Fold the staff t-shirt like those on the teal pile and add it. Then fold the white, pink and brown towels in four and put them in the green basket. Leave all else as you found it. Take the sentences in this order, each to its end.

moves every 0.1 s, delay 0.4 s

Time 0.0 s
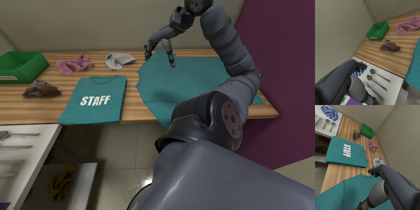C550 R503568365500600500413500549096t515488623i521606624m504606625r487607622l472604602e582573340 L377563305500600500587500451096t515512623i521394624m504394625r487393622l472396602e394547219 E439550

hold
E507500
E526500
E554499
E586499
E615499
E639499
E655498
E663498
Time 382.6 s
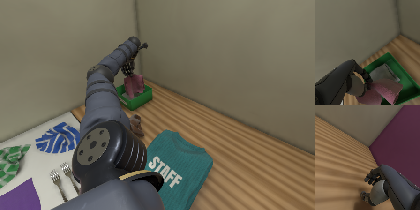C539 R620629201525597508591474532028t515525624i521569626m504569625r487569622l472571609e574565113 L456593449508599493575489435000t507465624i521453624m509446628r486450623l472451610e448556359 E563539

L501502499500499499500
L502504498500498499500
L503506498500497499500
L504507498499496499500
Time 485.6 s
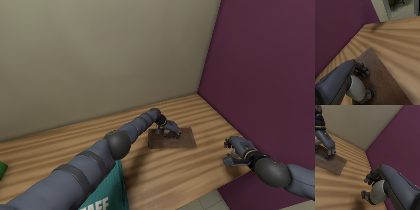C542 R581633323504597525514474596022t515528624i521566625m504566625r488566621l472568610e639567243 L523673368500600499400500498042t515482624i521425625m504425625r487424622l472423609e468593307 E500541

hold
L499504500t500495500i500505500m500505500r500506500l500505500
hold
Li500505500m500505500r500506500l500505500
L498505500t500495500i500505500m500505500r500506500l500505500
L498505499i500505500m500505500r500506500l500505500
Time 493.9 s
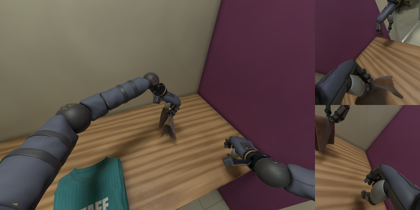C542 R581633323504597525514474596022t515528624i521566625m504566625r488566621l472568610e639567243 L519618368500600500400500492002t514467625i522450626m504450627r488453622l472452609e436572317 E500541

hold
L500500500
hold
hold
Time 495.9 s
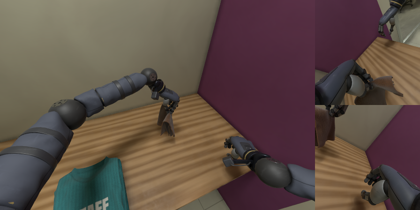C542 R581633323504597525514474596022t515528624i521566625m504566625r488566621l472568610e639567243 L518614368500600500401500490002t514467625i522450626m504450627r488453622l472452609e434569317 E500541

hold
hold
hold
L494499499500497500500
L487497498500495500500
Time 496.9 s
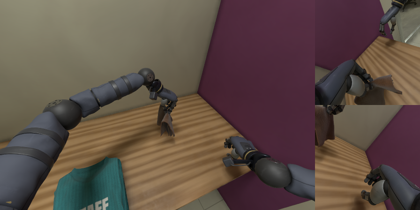C542 R581633323504597525514474596022t515528624i521566625m504566625r488566621l472568610e639567243 L514613367500600500401500484002t514467625i522450626m504450627r488453622l472452609e429569316 E500541

L478495497500492500500
L477495497499492500500
L476495496499491500500
L475495496500490500500e474492489
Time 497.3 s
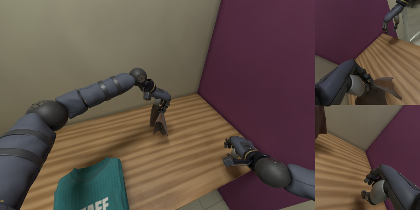C542 R581633323504597525514474596022t515528624i521566625m504566625r488566621l472568610e639567243 L507611366500600500403500475002t513467625i522450626m504450627r488453622l472452609e421568315 E500541

L474494496500490500500
L473494495500490500500
L472495495500490500500
L471495495500489500500
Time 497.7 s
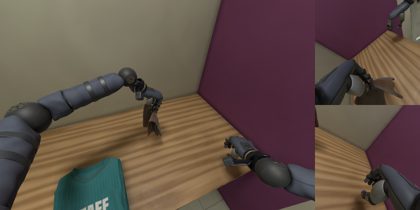C542 R581633323504597525514474596022t515528624i521566625m504566625r488566621l472568610e639567243 L495609365500600500408500460002t513467625i522450626m504450627r488453622l472452609e409566310 E500541

L470494495499488500500
L469494494499488501500t508457477
L469495494500488501500
L469495493500488500500e478493481
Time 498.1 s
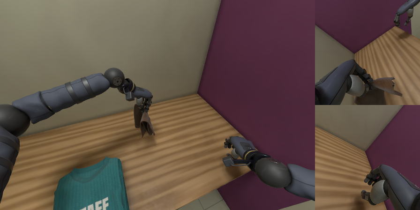C542 R581633323504597525514474596022t515528624i521566625m504566625r488566621l472568610e639567243 L483606363500600500415500447002t512467625i522450625m504449627r488453622l472452609e398564304 E500541

L468495493500487500500e476493478
L466496493500487500500e477495477
L466497492500487500500e481497478
L466496492500487501500
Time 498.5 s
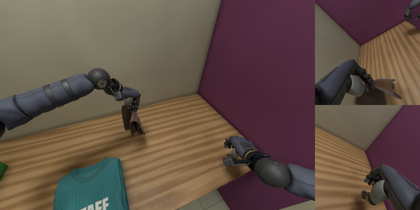C542 R581633323504597525514474596022t515528624i521566625m504566625r488566621l472568610e639567243 L470604360500600500426500432001t511467625i522451625m504449627r488453622l472452609e388562296 E500541

L466497491499486500500
L465498491499485500500
L465497492500484500500
L464497491500484501500
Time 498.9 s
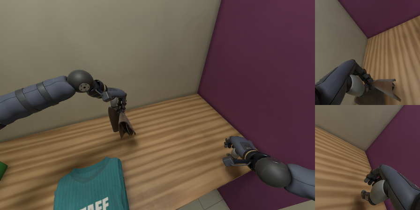C542 R581634323504597525514474596022t515528624i521566625m504566625r488566621l472568610e639568243 L457603357500600500439500421001t511466625i522451625m504449627r488453622l472452609e381561289 E500541

L464498490500484500500
L464498491500484500500
L463498491500483500500
L463498490499483500500
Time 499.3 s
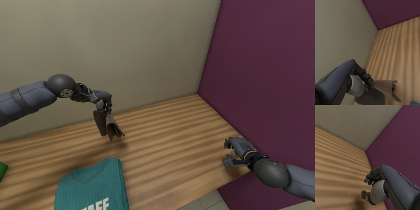C542 R581634323504597525514474596022t515528624i521566625m504566625r488566621l472568610e639567243 L440602353500600500461500408001t510466624i522451625m504449627r488452622l472452609e372560276 E500541

L463498490499483501500
L463498490500483501500
L463498490500483500500
L464499489500484500500
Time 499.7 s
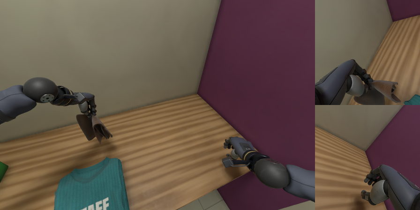C542 R581634323504597525514474596022t515528624i521566625m504566625r488566621l472568610e639567243 L424601349501600500485500401001t509466624i522452625m504448627r487452622l472452609e367559264 E500541

L464499489500484501500
L464499489500483501500
L464499489500483500500
L465499488500483500500
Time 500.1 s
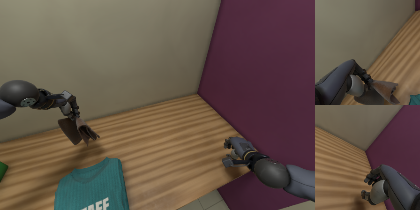C542 R581634323504597525514474596022t515528624i521566625m504566625r488566621l472568610e639567243 L408600345500600500510500401000t508466624i521453625m504448628r487452622l472452609e364558254 E500541

L466500487499483500500i497521489
L466500487499483500500e499502484
L467500487500483500500t513457478
L468499487500483501500
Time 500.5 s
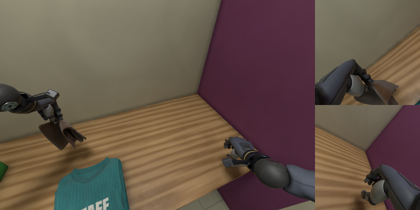C542 R581634323504597525514474596022t515528624i521566625m504566625r488566621l472568610e639567243 L393599340500600500535500406000t507466624i521453624m504448628r487451622l472452609e363557245 E500541

L469499487500483501500
L469500486500482500500
L469500486500482500500
L471501486500483500500r502507496
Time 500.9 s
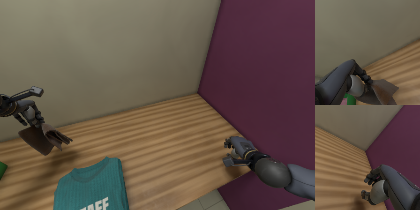C542 R581633323504597525513474596022t515528624i521566625m504566625r488566621l472568610e639567243 L379598334500600500557500418000t506466624i521455624m504448628r487451623l472452609e362556239 E500541

Re500500499 L471501486500483500500e500503492
L472500486499484500500
L473499487499484501500r501505497
L474501487499484501500
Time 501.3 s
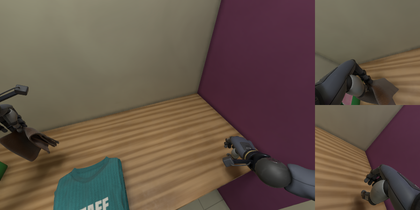C542 R581633323504597525514474596022t515528624i521566625m504566625r488566621l472568610e639567243 L367598329500600500574500433000t505466624i521456624m504448628r487450623l472452609e362555235 E500541

L474501488500485500500
L475500488500485500500
L476500488500485500500
L478500489500486500500
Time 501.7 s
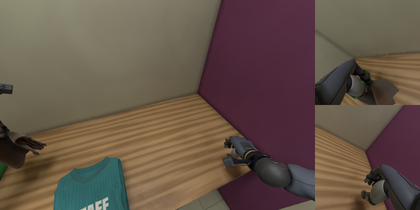C542 R581633323504597525514474596022t515528624i521566625m504566625r488566621l472568610e639567243 L353598323500600500590500455000t504466624i520457623m504447628r488451622l472452609e362556231 E500541

L479500490500486501500
L479500490500486501500
L480501491500486500500
L482501491500486500500
